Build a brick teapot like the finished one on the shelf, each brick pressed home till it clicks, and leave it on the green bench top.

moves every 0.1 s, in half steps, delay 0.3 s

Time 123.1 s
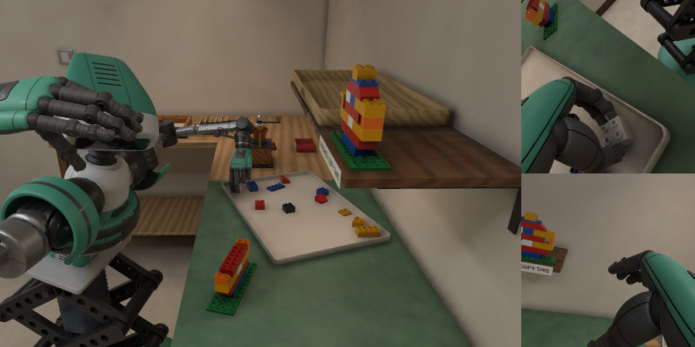C522 R448536368565570530576441472096t515488623i521606624m504606625r487607622l472604602e371597366 L477646576500600500513500599026t515474625i524433626m506433625r490460564l479461558e406611619

L522460404500468500500r500500497l500500498
L525474382500458500500
L524480370500454500500t505468487r500499497l500499498
L521482367498454499500
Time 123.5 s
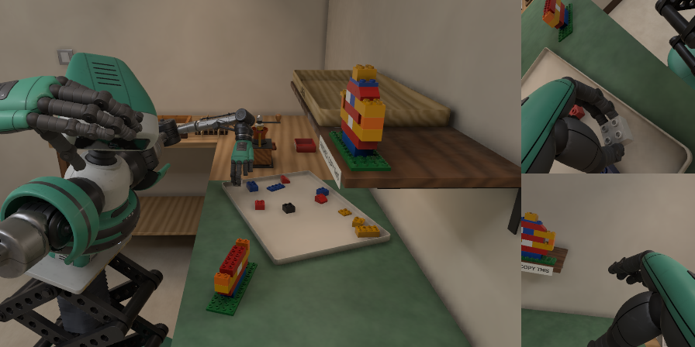C522 R448536368565570530576441472096t515488623i521606624m504606625r487607622l472604602e371597366 L479637569500600501505499600025t514474625i525434625m507433625r490460561l479460555e409610619

L517482365498454499500
L513482365498452499500r500499498l500499498e575472479
L511482364498452499500e586462471
Re497498501 L509480364499454497500e595450455
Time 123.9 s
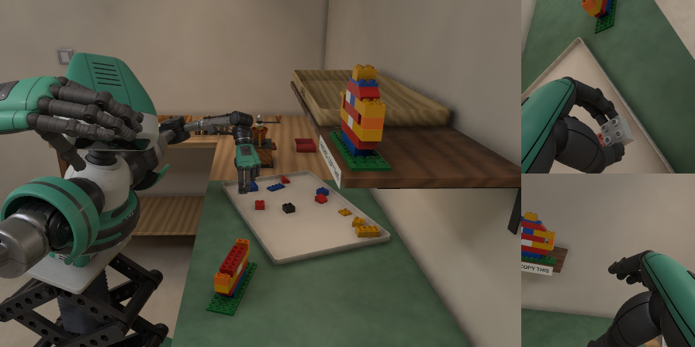C522 R448536368565570530576441472096t515488623i521606624m504606625r487607622l472604602e371597366 L484632544499600501474499597025t515473624i525433625m507433625r490459558l478459553e418607618

L505480364499454497500r500498499e602444439
L505480364499454497500e605440423
L503478363499456497500e603430400
L499478363499456497500
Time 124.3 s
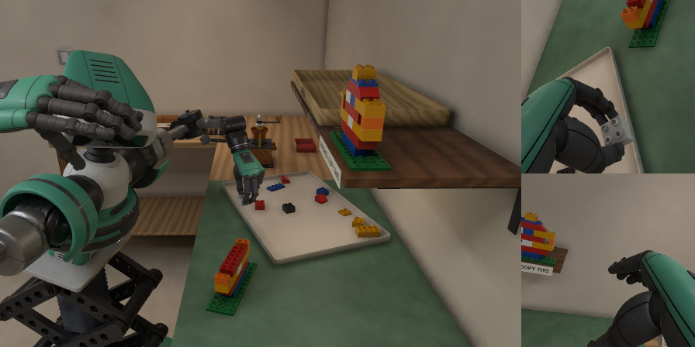C522 R448536368565570530576441472096t515488623i521606624m504606625r487607622l472604602e370596366 L487629517499600501445499583025t515473624i525433625m507433625r490459556l478458551e435599612

L494478363499454497500
L491480364499454497500e565430352
L490486368499458497500e546438345
L488496372499460497500e529450344
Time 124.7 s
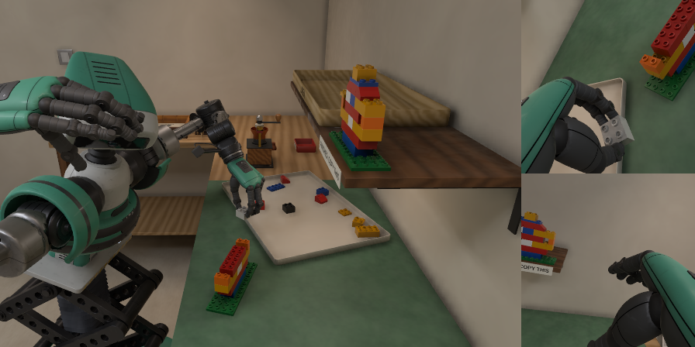C522 R448536368565570530576441472096t515488623i521606624m504606625r487607622l472604602e370597366 L488625489499600500422499562025t515473624i525433625m507433625r490457556l478458551e456586592

L488504387499464497500e515468360
L488508411499470497500e505482383
L490510445498480499500e500494428
L496504476
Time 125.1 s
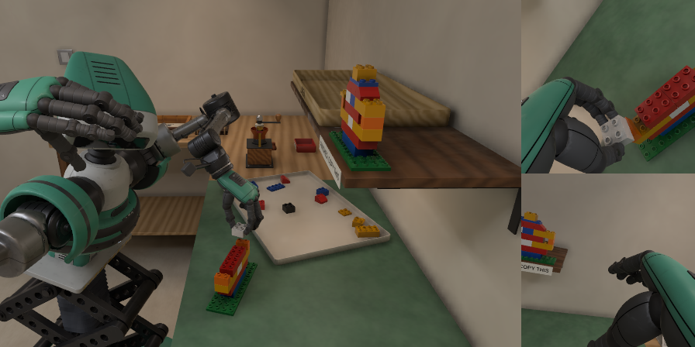C522 R448536368565570530576441472096t515488623i521606624m504606625r487607622l472604602e370597366 L486622466499600500408499540025t515473624i525433625m507433625r490457556l478458551e467574562

hold
hold
hold
L500502504t506468488
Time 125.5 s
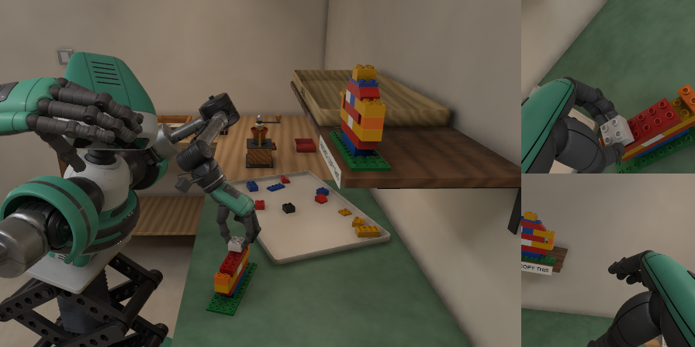C522 R448536367565570530576441472096t515488623i521606624m504606625r487607622l472604602e370597366 L485624453500600499403500526025t515473624i525433625m507433625r490457556l478458551e468571545

L500506509500498500500
L501508507
L502508505
L500510500
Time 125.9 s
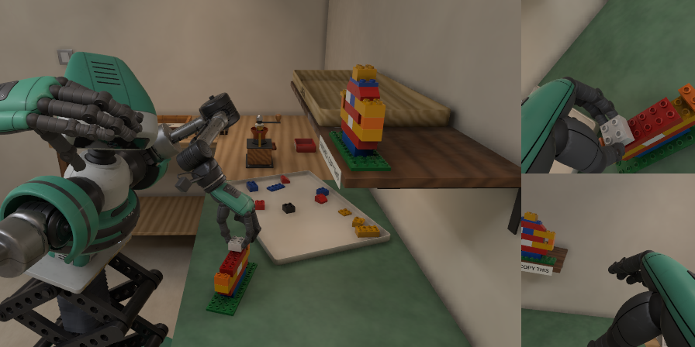C522 R448536368565570530576441472096t515488623i521606624m504606625r487607622l472604602e370597366 L485624453500600499403500526025t516474624i525433625m507433625r490457556l478458551e468571545

L500516500
L500520500
L499522502
L499518502
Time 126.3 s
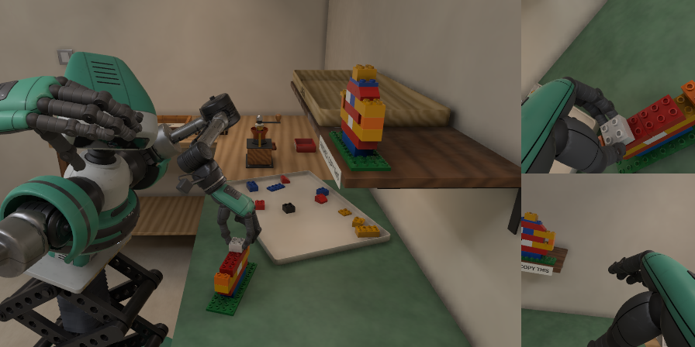C522 R448536368565570530576441472096t515488623i521606624m504606625r487607622l472604602e370597366 L485625454501600499403501525025t516474624i525433625m507433625r490457556l478458551e468572546

hold
L500518500502500501500
hold
Lt503468488
L499514502t501483496i498508498m499507498
L499506502t501500500i500501500m500501500
L499502502t500501500i500499500m500499500
L499500502t500501500i500499500m500499500
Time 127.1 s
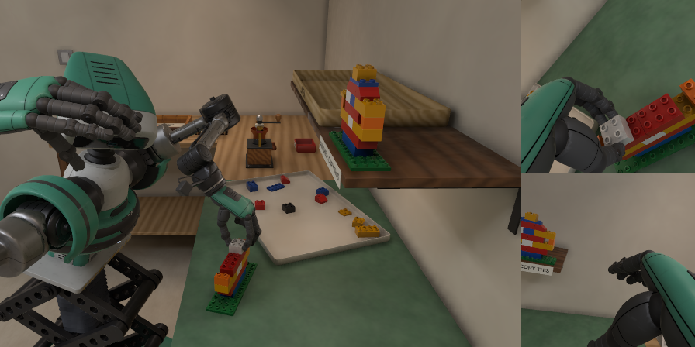C522 R447536368565570530576441472096t515488623i521606624m504606625r487607622l472604602e370597366 L485627454501600498403501525025t516473624i525433625m507433625r490457556l478458551e469573546

L497484501t500501500i500498500m500498500
L500458500t500502500i500497500m500498500
L511450518500504500500t500506500i500494500m500494500r500502504l500501503e490482526
L535464553500510500500t500505500i499496500m500495500e494496566
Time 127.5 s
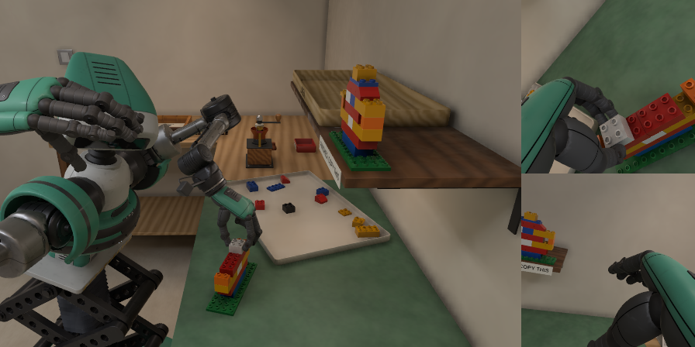C522 R448536368565570530576441472096t515488623i521606624m504606625r487607622l472604602e370597366 L485627454500600499403501525030t516476625i525431625m507431625r490457556l478458551e469573546

L552486588500514500500t499503500m499498500r500502507l501502506e498516602
L566508607500518500500m499500500e497538617
L568520612500520500500r500501504l500500503e489548620
L568528612502520501500t500499500l500500502e479548614
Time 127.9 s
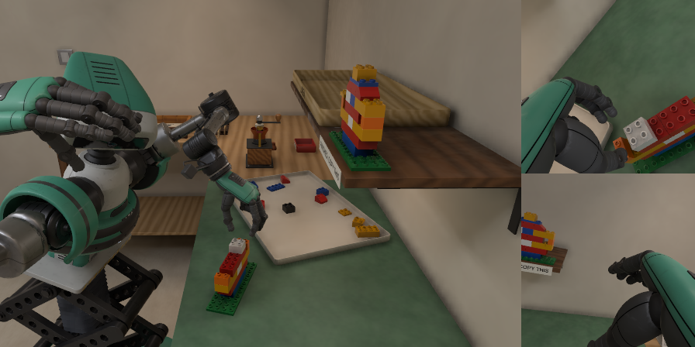C522 R448536367565570530576441472096t515488623i521606624m504606625r487607622l472604602e370597366 L489619461501600499404501529040t516481625i524426626m507425625r490459559l478459554e467571552

L568526612502518501500r500500502l500500502e472552606
L568526612500518500500e465552596
L567526614500520500500r500500502e458548587
L568528612500520500500e458542573
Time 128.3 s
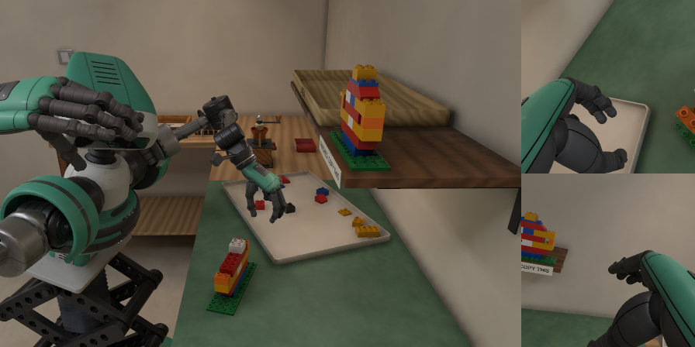C522 R448536368565570530576441472096t515488623i521606624m504606625r487607622l472604602e370597366 L501622481500600499409501540040t515481625i524426626m506426625r490460564l478460558e465579575

L568530612502518501500
L569528610500518500500
L567528609500520500500
L565522609500520500500
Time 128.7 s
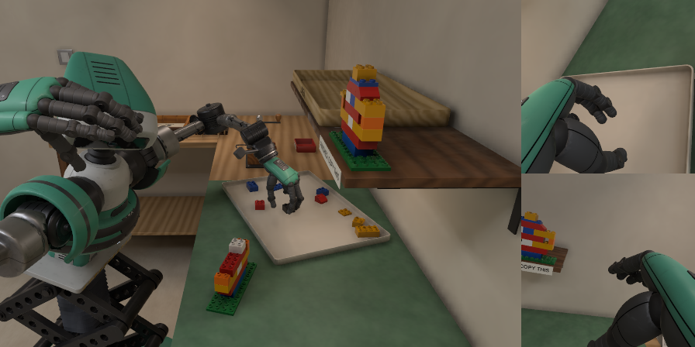C522 R448536368565570530576441472096t515488623i521606624m504606625r487607622l472604602e370597366 L516628506500600499416500554039t515480625i524426626m506426625r490460566l478460559e457589593

L567516609503520499500
L569508610503518499500e495508506
L568506612501520498500e503504499
L568506612500520500500e514504489
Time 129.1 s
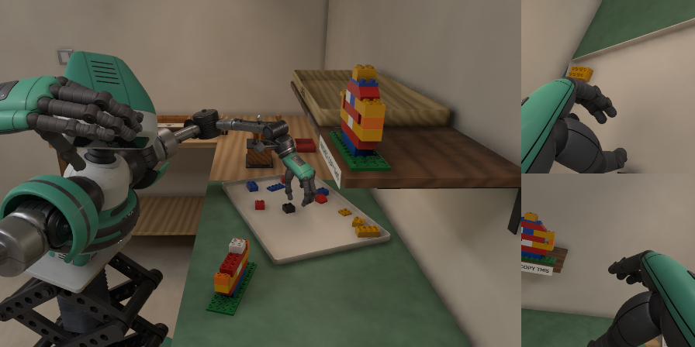C522 R448536368565570530576441472096t515488623i521606624m504606625r487607622l472604602e370597366 L529633529499600499424500564039t515480625i524426626m506426625r490460566l478460559e451596601

L568510612500520500500
L566512607503518499500
L556514594503516499500
L546512573501514498500
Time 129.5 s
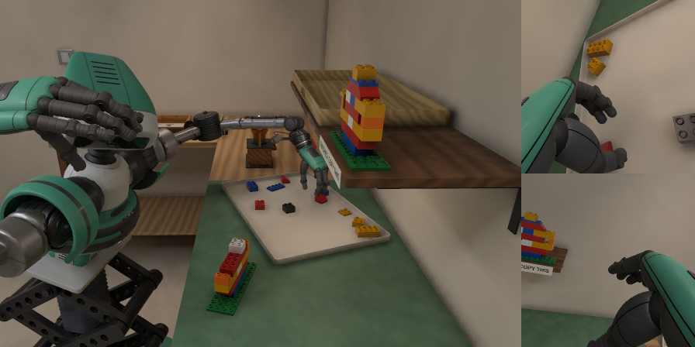C522 R448536368565570530576441472096t515488623i521606624m504606625r487607622l472604602e370597366 L542635552499600499433500574039t515480625i524426626m506426625r490460566l478460559e451598601

L529508548
L513504524501504498500
hold
hold
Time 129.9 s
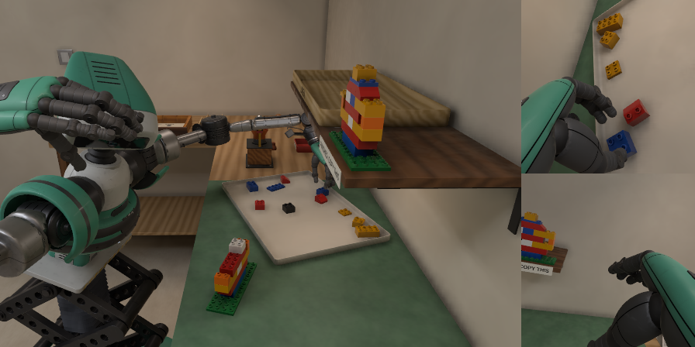C522 R448536368565570530576441472096t515488623i521606624m504606625r487607622l472604602e370597366 L553638569500600499441500581039t515480625i524426626m506426625r490460566l478460559e459600594

hold
L502522501502498501500t500497500i500503500m500502500
L504542502t500494500i500506500m500505500
L504546502502500501500
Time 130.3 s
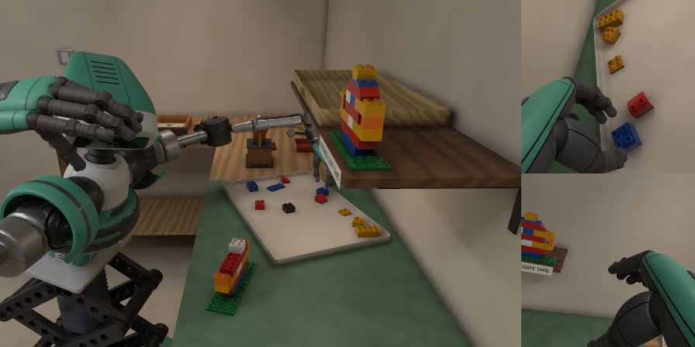C522 R448536368565570530576441472096t515488623i521606624m504606625r487607622l472604602e370597366 L554638571500600500442500582039t515480625i524426626m506426625r490460566l478460559e460600592

L502532501t500495500i500506500m500505500
L500516500t500498500i500506500m500505500
Lt500500499i500501500
Lt501488497i499506498m500504498r500500499
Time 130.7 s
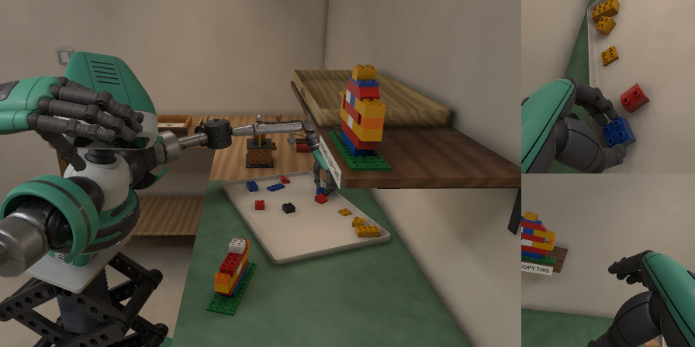C522 R448536368565570530576441472096t515488623i521606624m504606625r487607622l472604602e370597366 L554645571499600501442499581030t515476625i524431626m506430625r490460566l478460559e461603592

L499498502t502475492i498511496m500508496r500500497l501500498
L500472500t503466488i498515495m499512495e501482498
L497446492m499513495r500500497l501500497
L479442460500494500500i498516495r500500497
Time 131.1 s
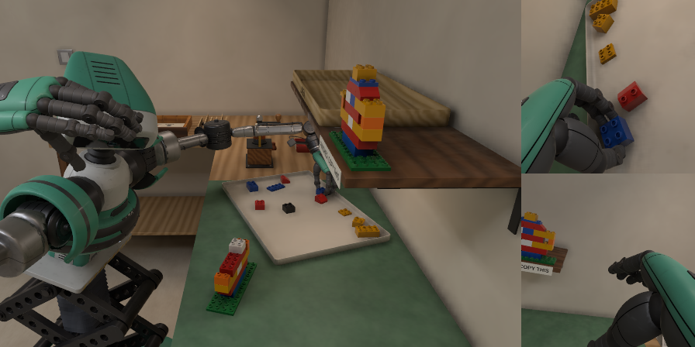C522 R448536368565570530576441472096t515488623i521606624m504606625r487607622l472604602e370597366 L554646571500600501442499581027t515476624i524433625m506433625r490460566l478460559e461603592

L455456425500488500500l500500498
L437472397500482500500r500500497l500500498
L430482383498480499500e461486537
L427490375498480499500r500500497l500499498
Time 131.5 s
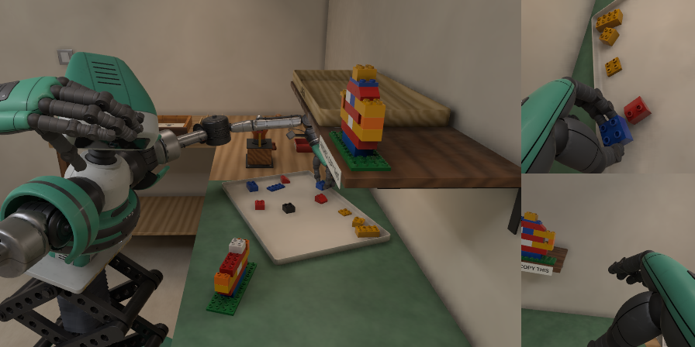C522 R448536368565570530576441472096t515488623i521606624m504606625r487607622l472604602e370597366 L552638566499600501440499580026t515474624i524433625m506433625r491460562l479460556e459600593

L426494374498482499500
L426498374500482500500r499499498l500499498
L427496377497480501500
L429482380497480501500e519474478
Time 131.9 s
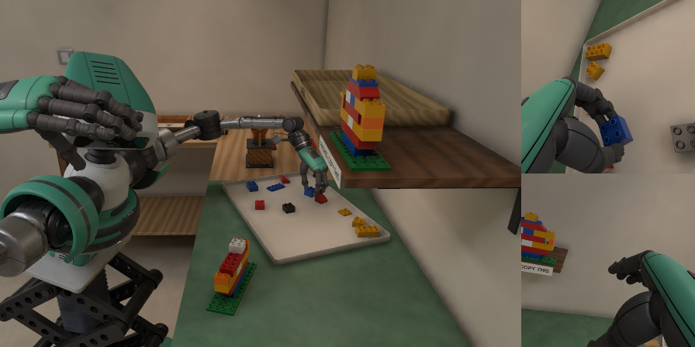C522 R448535368565570530576441472096t515488623i521606624m504606625r487607622l472604602e370597366 L540634546500600501431500572026t515474624i524433625m506433625r491460559l479460554e451597601

L432468383497482501500r500499499l500499499e526464466
L434460384500482500500e532456453
L431466381499482502500
L429468380497480501500t504469489r500498499l500500499
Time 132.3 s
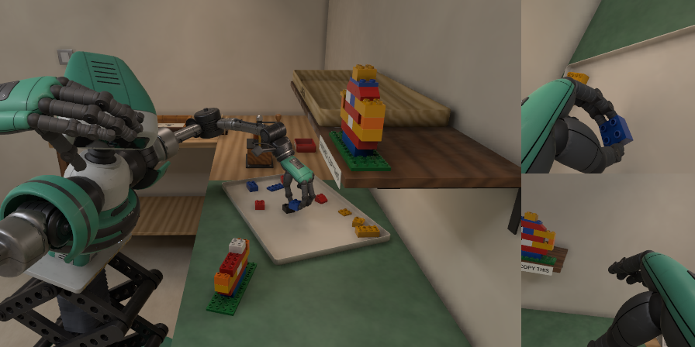C522 R448536368565570530576441472096t515488623i521606624m504606625r487607622l472604602e370597366 L524632518500600500421500561026t515474624i524433625m506433625r490459557l478459552e452595599

L429466380497480501500e539452419
L429466380498480499500e535444404
L430466378500480500500e530442391
L430470378500480500500e523448383
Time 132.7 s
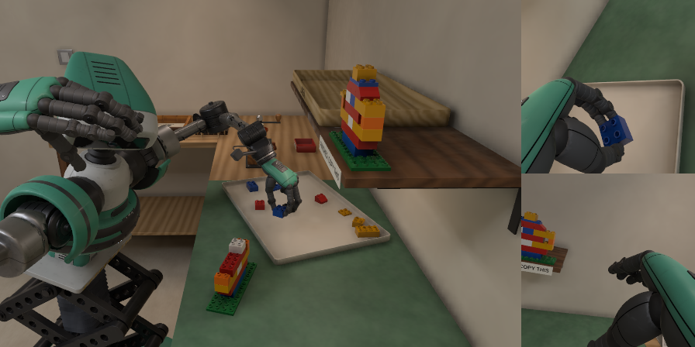C522 R448536368565570530576441472096t515488623i521606624m504606625r487607622l472604602e370597366 L511625494500600500413500550026t515474624i524433625m506433625r490458556l478458551e460586588

L429470380498482499500e512452376
L430484383498482499500e503460372
L434494389498482499500e495468377
L446508407500484500500
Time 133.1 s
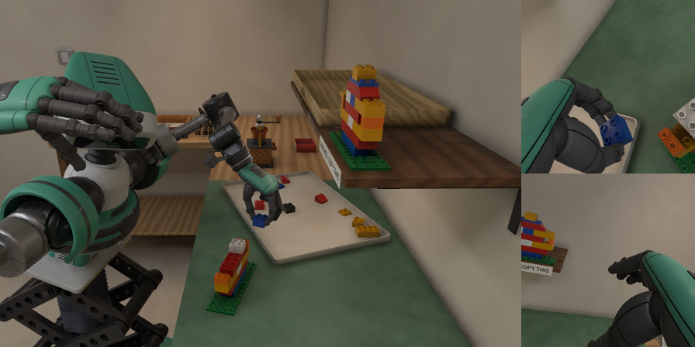C522 R448536368565570530576441472096t515488623i521606624m504606625r487607622l472604602e370597366 L497619469501600500407501538026t515473624i524433625m506433625r490457556l478458551e466575567

L459510431500490500500
L477508463498494499500
hold
hold
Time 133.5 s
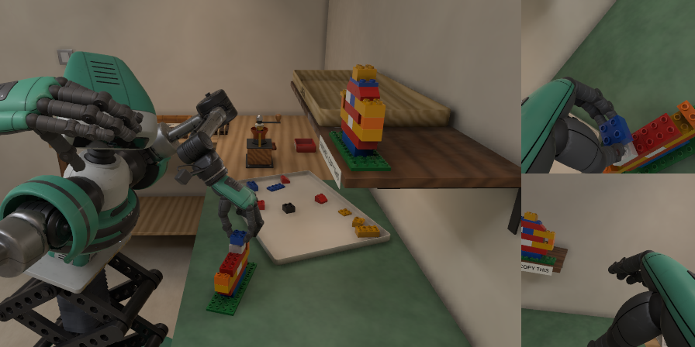C522 R448536367565570530576441472096t515488623i521606624m504606625r487607622l472604602e370597366 L485618448501600500404501527026t515473624i524433625m506433625r490457556l478458551e466568542

hold
L500498500
L499500502
L494500508499500502500
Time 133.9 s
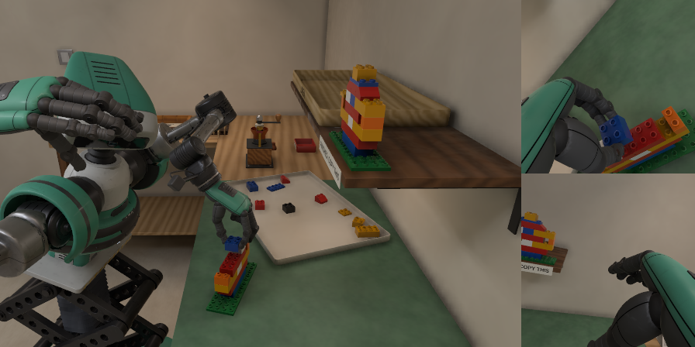C522 R448536368565570530576441472096t515488623i521606624m504606625r487607622l472604602e370597366 L483619445501600499403501525026t515473624i524433625m506433625r490457556l478458551e466568537

L493506510
L497512507
L498520504
L501526503
